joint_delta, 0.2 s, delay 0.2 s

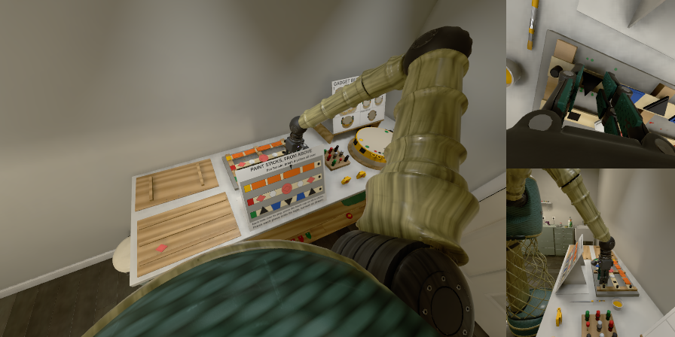R joints 123 54 12 99 -71 -39 21, 654 -548 63, 0 0 -100, -2 100 0, 32. Torso joints 824. Base. Head -27 50. Camera 120 -36 819, 58 -29 -76, -45 -89 0

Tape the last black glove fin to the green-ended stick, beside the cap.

R496499501498501502499525 B500500500
